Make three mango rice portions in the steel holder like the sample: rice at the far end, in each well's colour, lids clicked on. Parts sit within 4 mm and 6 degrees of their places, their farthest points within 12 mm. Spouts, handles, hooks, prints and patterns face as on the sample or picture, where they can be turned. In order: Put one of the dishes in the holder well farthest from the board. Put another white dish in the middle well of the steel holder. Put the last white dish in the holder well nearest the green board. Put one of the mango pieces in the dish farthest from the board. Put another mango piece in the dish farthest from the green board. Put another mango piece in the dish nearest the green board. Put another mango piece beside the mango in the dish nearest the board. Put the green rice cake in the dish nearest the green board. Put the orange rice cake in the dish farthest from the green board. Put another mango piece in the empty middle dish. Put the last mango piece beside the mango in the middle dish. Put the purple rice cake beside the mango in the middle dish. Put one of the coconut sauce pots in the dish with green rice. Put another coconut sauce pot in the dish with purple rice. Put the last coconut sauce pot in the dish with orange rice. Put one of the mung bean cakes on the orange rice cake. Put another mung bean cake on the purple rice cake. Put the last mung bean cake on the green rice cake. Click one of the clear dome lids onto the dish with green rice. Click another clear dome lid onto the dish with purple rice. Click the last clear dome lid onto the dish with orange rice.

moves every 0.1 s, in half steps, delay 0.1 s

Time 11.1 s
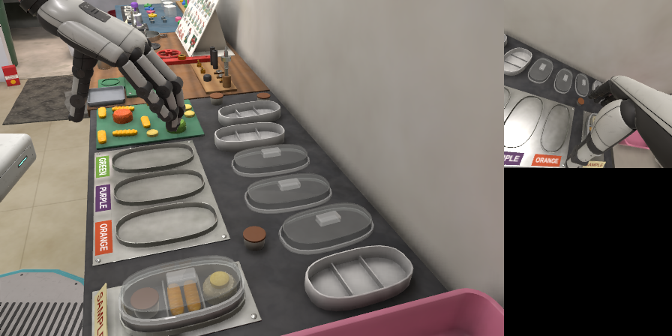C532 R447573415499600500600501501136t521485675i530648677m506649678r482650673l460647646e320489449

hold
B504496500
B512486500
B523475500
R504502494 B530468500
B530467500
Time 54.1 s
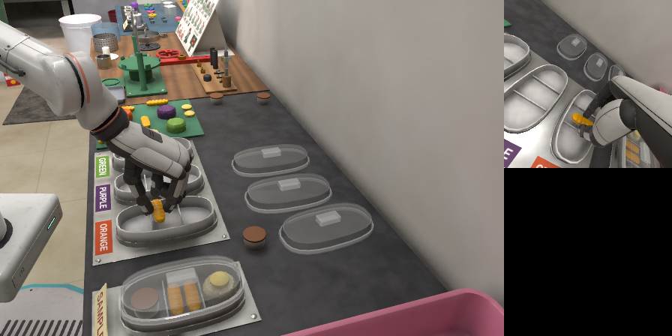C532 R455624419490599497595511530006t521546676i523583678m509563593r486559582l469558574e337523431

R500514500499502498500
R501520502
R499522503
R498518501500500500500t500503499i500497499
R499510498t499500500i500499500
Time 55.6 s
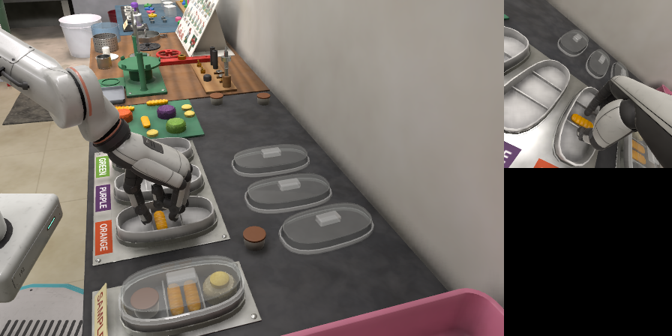C532 R455630420490599497595510529015t521540676i522593678m509560600r486558588l469556579e338523430

R500460500m500501503r500500503l501500502
R495448519500494500500t500498500i499502499r500500503l501500502
R488458553502482499500r500500503l500500502
R480476582502472499500m499501502l500500502
R479488600502468499500i500501500m499501502
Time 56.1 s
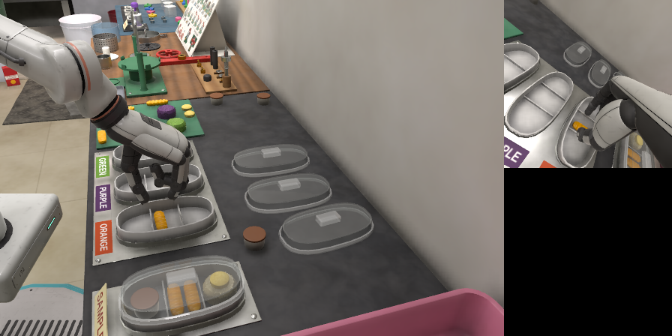C532 R453620427491600497592509537018t521538676i521594677m509561604r486558593l469556583e333523431

R476496608503466501500l501499501
R476500608504466500500l501499501
R475500610506466500500
R475500610506466500500
R474500609506466500500
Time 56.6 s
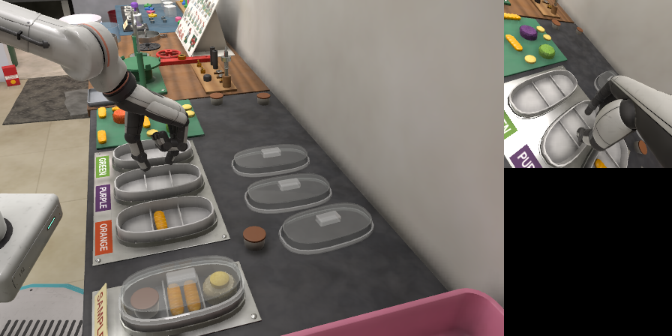C532 R447619460494600495574508567019t521538676i522595678m509561605r486558594l470555584e331524426

R476500608506468500500
R476500608506468500500
R476500608506466500500
R476500608506466500500
R477500610506468500500i501500500
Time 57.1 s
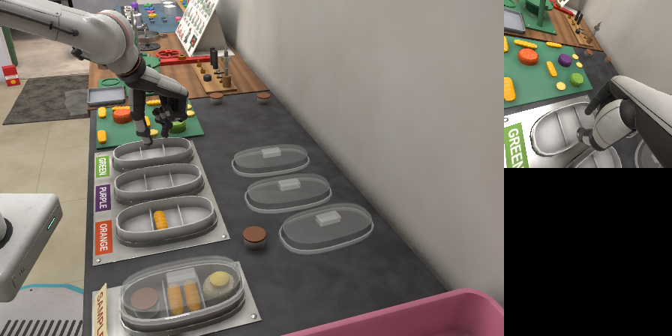C532 R440619490496600495549507587019t521538676i522595678m509561605r486558594l470555584e339523425

R477500610506468500500
R474500609506466500500
R475500606506466500500
R476500608506468500500
R476500608506468500500i499500500
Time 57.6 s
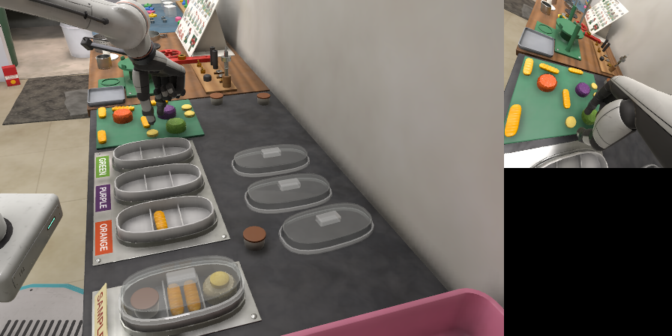C532 R435619517498600496522505597019t521538676i523595678m508561606r486558594l470555584e350522430

R476500608506466500500
R476500608506466500500
R476500608504468500500
R476502608504468500500
R477506605506468500500
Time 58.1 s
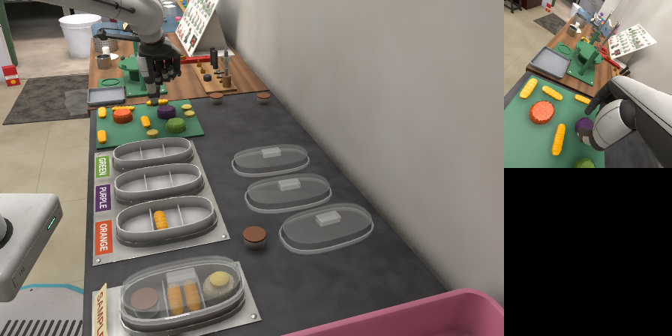C532 R428620550500600497488503599019t521538676i522595678m508561606r486558594l470555584e367527448

R481512593506470500500
R485520572506476500500
R490520543504486500500
hold
hold
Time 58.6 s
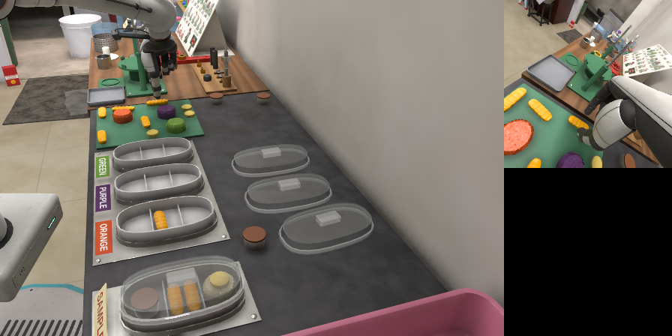C532 R424624566500600498470502595019t521538676i522595678m508561606r486558594l470555584e374533460

hold
hold
R500510500
R502522499502504499500
R502532499
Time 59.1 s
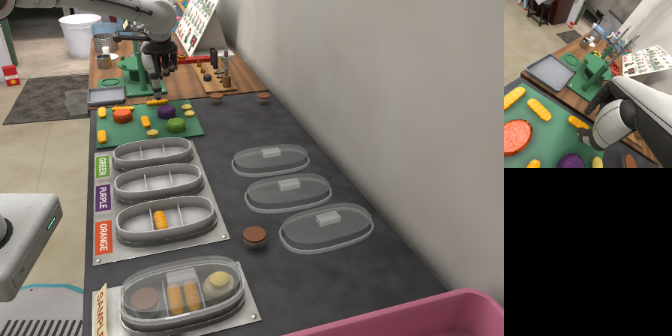C532 R425625567500600500470500596019t521538676i522595678m508561606r486558594l470555584e374533460

R499530498t501502500i500499500
R499522498t500508500i500493500
R497510499t500511500i500490500
Rt500511500i501489500
R499498498t500499500i500498500
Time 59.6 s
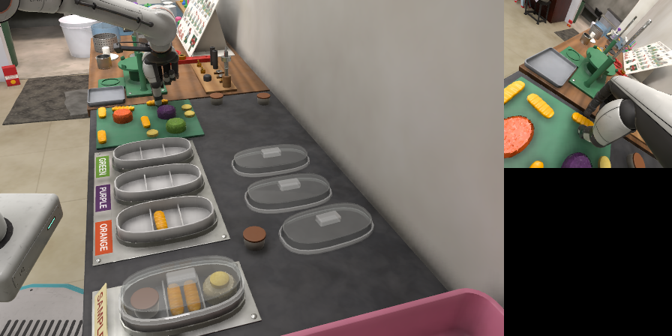C532 R425632567500600500472500596006t521547677i522587678m508561606r486558594l470555584e375534461

Rt501502499i501497499m500500498r500500498l500500499
Rt500504498i500496498m500499495r500500496l501500496
Rt501506499i500495499r500500496
Rm500500495r500500496l501501496
Ri500496499m500500495r500500496l501501496
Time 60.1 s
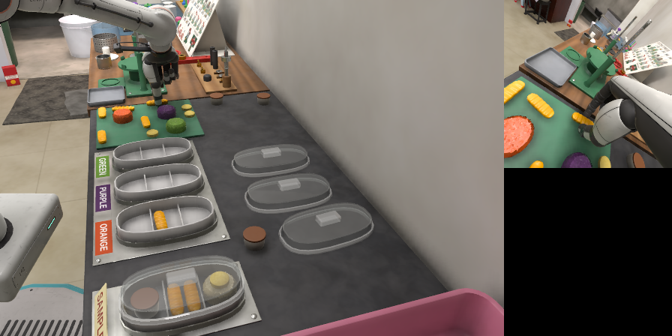C532 R425632567500600500472500596005t521547676i523586678m509561601r486557589l470556580e375534461

Rt500506499i500495499r500500496
Rm500500496r500501496l500501497
Rm500500496r500501496l500501497
hold
R498498496i501495498m500501497r499501497l500501498
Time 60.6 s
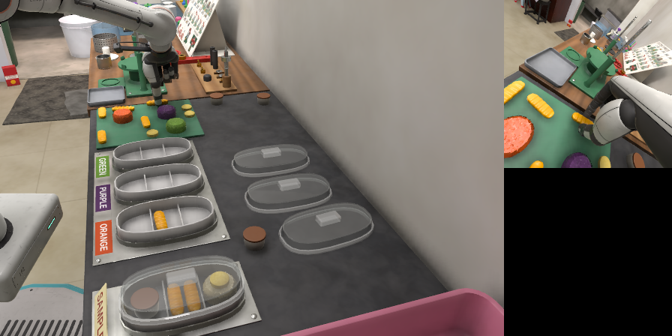C532 R425631567500600500472500596004t521548677i522585678m509562595r486558584l470557575e375534461

hold
Rm500502498r499502499
hold
hold
R497470499
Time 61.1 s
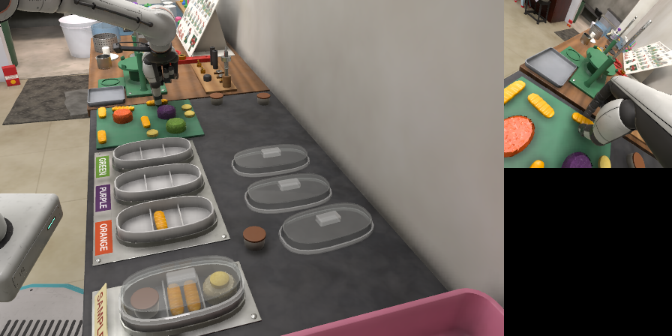C532 R425631566500600500472500596005t521548677i523585678m509564592r485560582l469558574e375534461

R500446494500502500500
R507442465498512501500
R517458432499522503500
R522474408499530503500
R526490396496532502500
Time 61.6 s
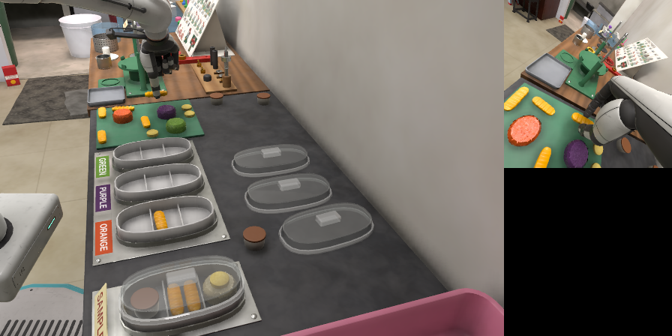C532 R428620554499600500486500599005t521548677i523585678m509564592r485560582l469558574e368528450

R526498391496532502500
R527498389496534502500
R526498391496532500500
R526500391494532500500
R528500393494532502500
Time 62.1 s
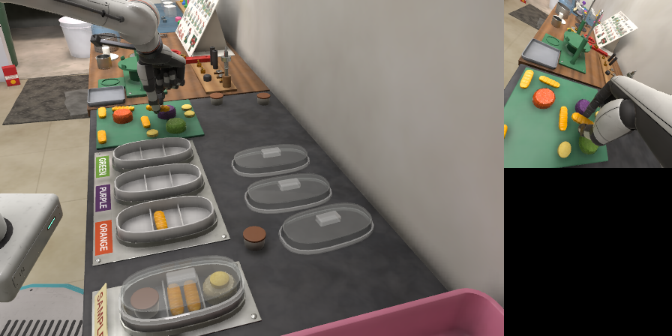C532 R434620527498600499515501599005t521548677i523585678m509564592r485560582l469558574e358524437

R528500391494532502500
R526500391494532500500
R528500391494532500500
R528500391494532500500
R528500391494532500500
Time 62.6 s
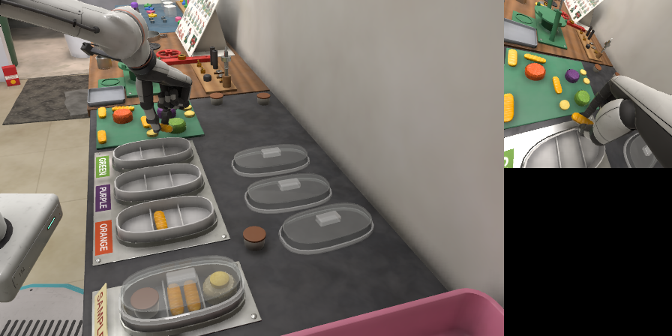C532 R442620498496600498544504590005t521548677i523585678m509564592r485560582l469558574e345522428

R529498388496532500500
R528500391494532502500
R527500389494534502500
R528500391494532500500
R528500391494532500500
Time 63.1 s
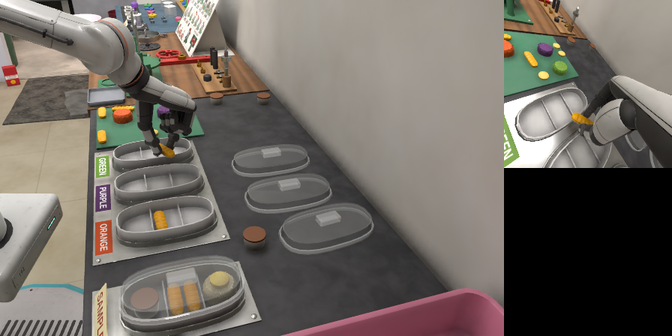C532 R450619465493600498572506569005t521548677i523585678m509564592r485560582l469558574e336523427

R528500393494532502500
R528500393494532502500
R530500390494532500500
R528502391494532500500
R527506395494532500500
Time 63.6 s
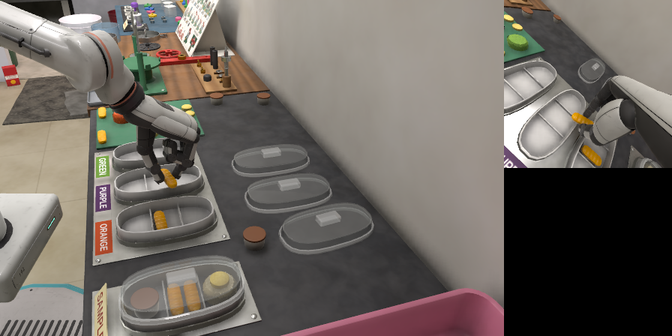C532 R457620435491600498590509544005t521548677i523585678m509564592r485560582l469558574e337523429

R523514415494526500500
R516518439496518500500
R508512468496510500500
R502504490
hold
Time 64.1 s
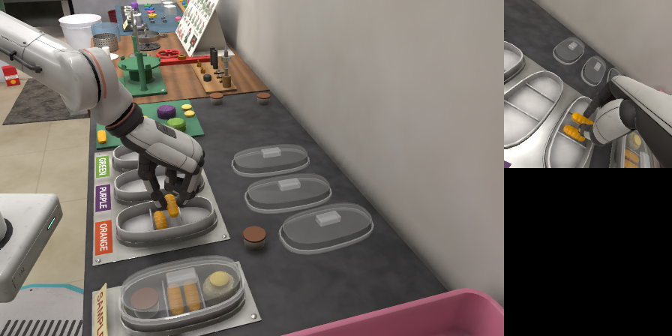C532 R461623422490599498595510529005t521548677i523585678m509564592r485560582l469558574e341523429

hold
hold
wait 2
R501500502
hold
hold
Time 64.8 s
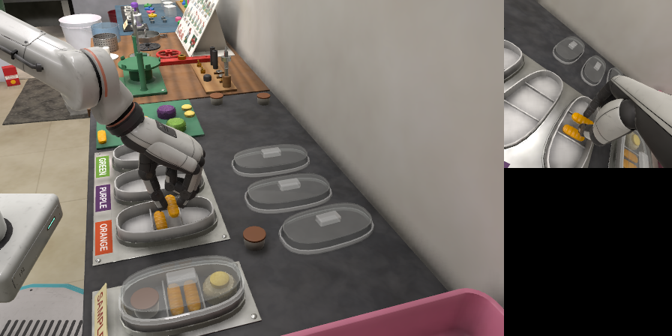C532 R461623422490599497595510530005t521548677i523585678m509564592r485560582l469558574e341523429

hold
R498508496500504500500
R498518494500506500500
R498522496500504500500
R499518498t500505498i500497499
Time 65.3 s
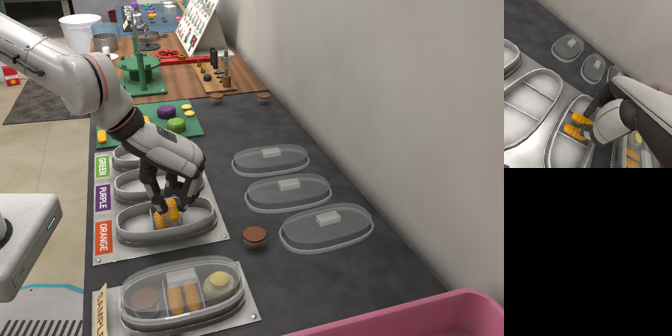C532 R461626421490599497596510527005t521548677i523585678m509564592r485560582l469558574e342522429

R500512500t500502500i500499500
R500506500t500499500i500501500
Rt500498500i500501500
Rt500498500i500502500
Rt500498500i499502500
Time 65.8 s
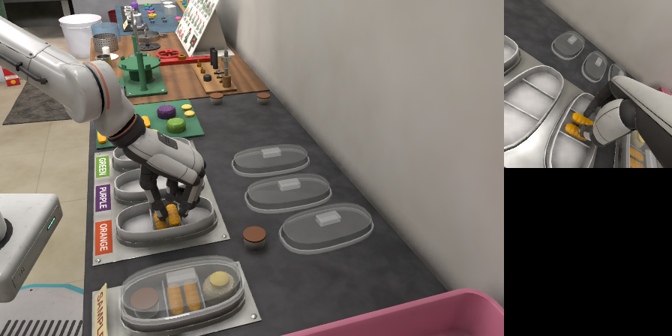C532 R461628421490599497596510527008t521546677i523587678m509564592r485560582l469558574e343522429

Rt500494500i499505500m500500503r500498504l501498503
R499500498m500498509r501496505l501497505
Rt501496500m500498509r501496506l501498508
Ri500502500m500501505r500498505
R498500501m500500503l500501504
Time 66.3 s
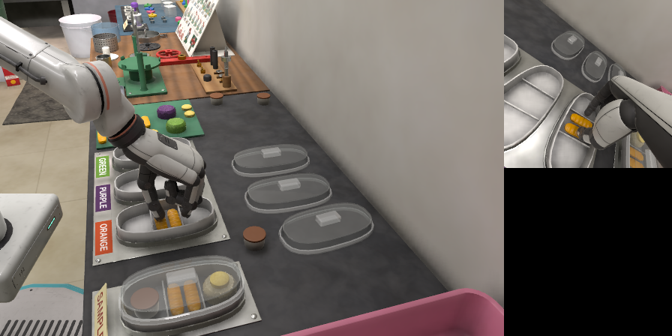C532 R461628421490599497596510527016t521540677i522592678m509562600r486556589l470556582e343522429

R498496501m500500503r500500503l500500503
R500478500i499500500m500500503
R498460505t500498500i499502500m500500503r500501502
R488458529r500501502
R478468557502498499500i500501500
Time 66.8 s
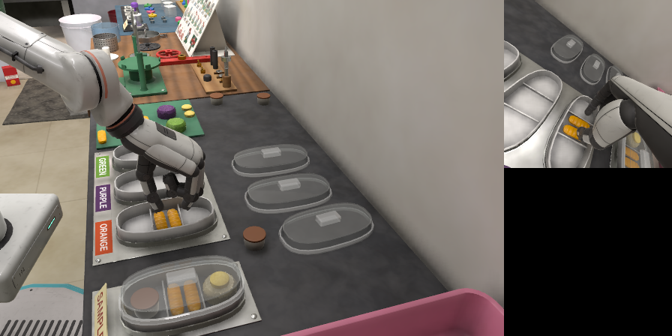C532 R460622424490599497596510527018t521539677i521595678m509562604r486556593l470556585e339523429

R470482578501498497500r500501501
R465492593501498497500
R465498597
R465500597502496499500
R463500598504496498500
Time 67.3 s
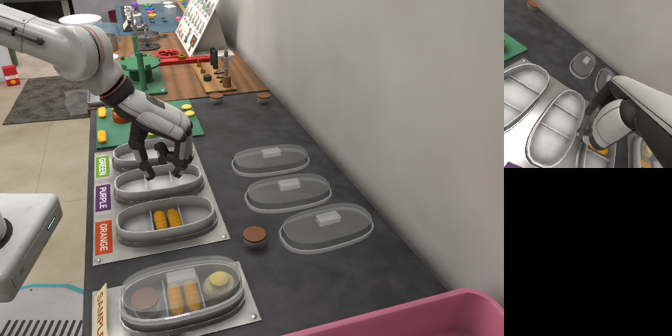C532 R452619446492600497596508528019t521538677i522595678m509562605r486557593l470556585e328524427

R464498600504498498500
R464498600504498498500
R465500597504496498500
R465500597504496498500
R466500599504498498500
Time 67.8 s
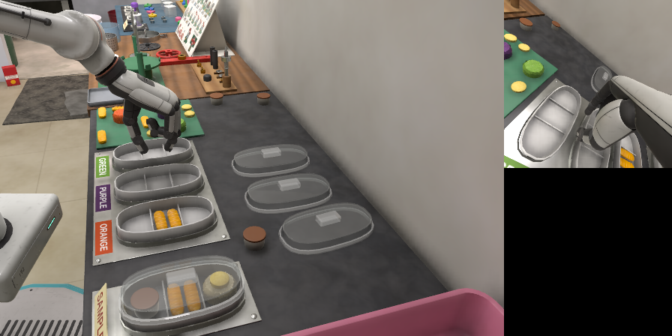C532 R443619473495600497595506531019t521538677i522595678m509562605r486557593l470556585e325525419

R464500600504498498500
R463500598504498498500
R465500597504496498500
R467500596
R465502597504498500500
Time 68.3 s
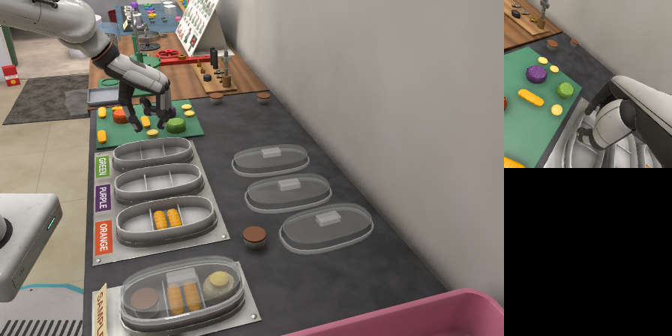C532 R433619501498600498594503533019t521538677i522595678m509562605r486557593l470556585e333524416

R465502597504498498500
R463504598504496498500
R467508592
R474516572502498499500
R482520549
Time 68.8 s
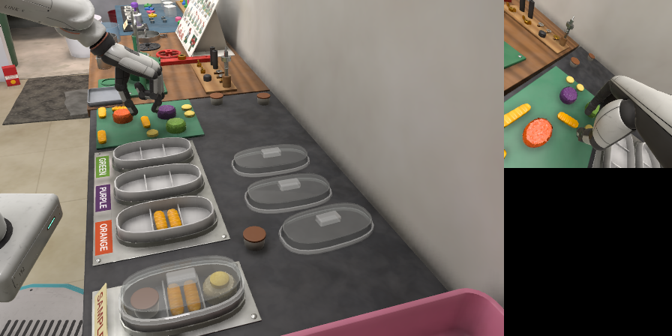C532 R424621527500600499594501535019t521538677i522595678m509562605r486557593l470556585e345522425

R491514521504498500500
R499504503
hold
hold
hold
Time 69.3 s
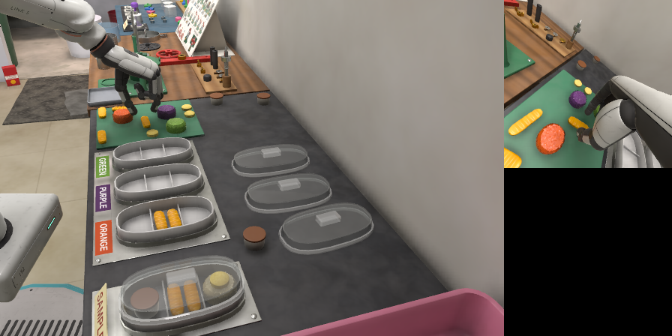C532 R423623532500600500593500536019t521538677i522595678m509562605r486557593l470556585e347522430

hold
R501498497
R500498496
hold
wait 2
R500510500
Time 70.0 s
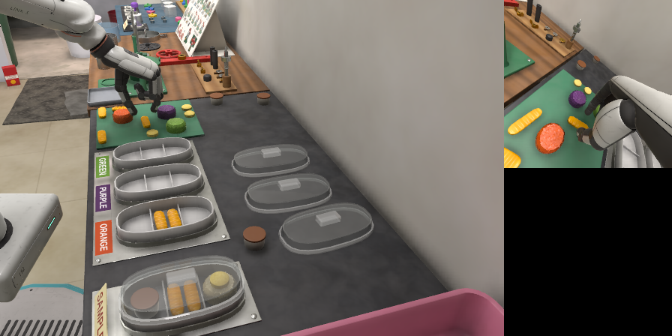C532 R423623531500600500593500536019t521538677i522595678m509562605r486557593l470556585e347522429

R500522500
R499532498
R501530497500498500500t500503500i500498500
R501522497t500509500i500492500
R499510498t500512500i501489500
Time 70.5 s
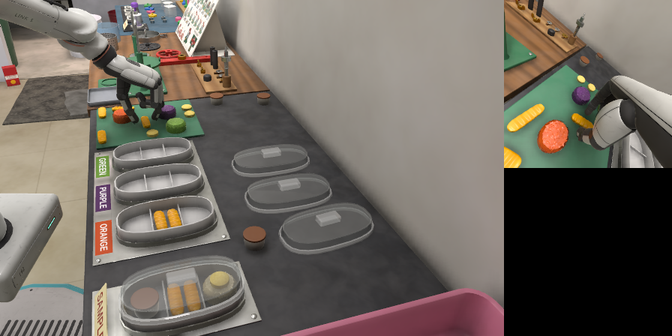C532 R423630532500600500593500537017t521540677i522594678m509562605r486557593l470556585e348522432

R499502498t500511500i501488500
Rt500502499i500497499
Rt501504498i501495498m500500496r500501496l501501497
Rr500500496l501501496
Rt501508498i501494499m500500495r500500496
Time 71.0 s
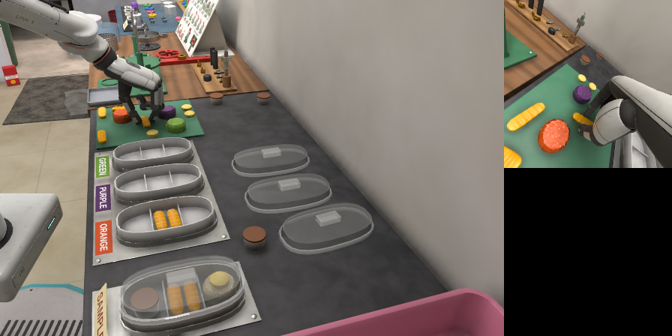C532 R423631532500600500593500537005t521547676i522585678m509562603r486558591l470556583e349522432

Rm500500495r499500496l500500496
Rr499500496
Rm500500496r500501496l500501497
R499494498m500500496r500501496l501501497
R499472498
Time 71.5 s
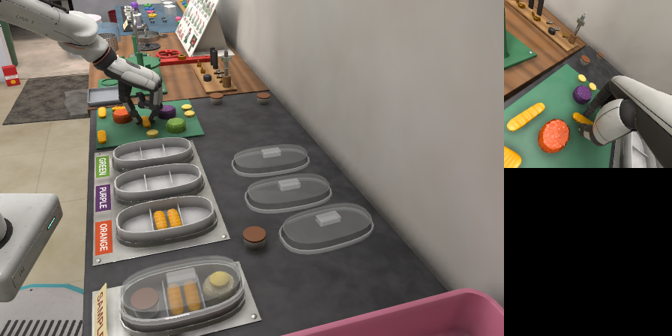C532 R423631532500600500593500537004t522548676i523585678m509562596r486558585l469557578e349522432

R501448493t500506499m500501496r500501497l500501497
R508444466499502503500
R516458435498504505500
R524476412498504505500r499502499
R527492400498504505500
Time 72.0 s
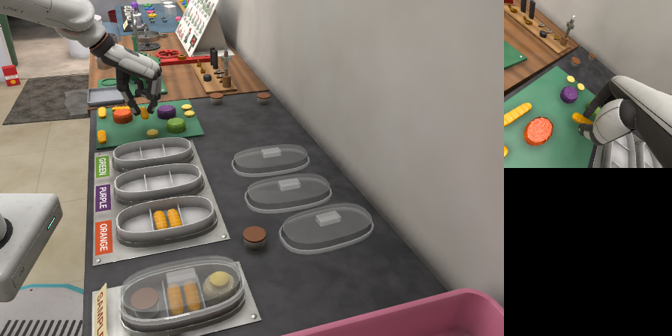C532 R425620522498600500594502535005t521548677i523585678m510563592r486559582l469559574e344522425

R527498395496504506500
R527500395496504506500
R527504395496504506500
R525510400496504506500
R521518422
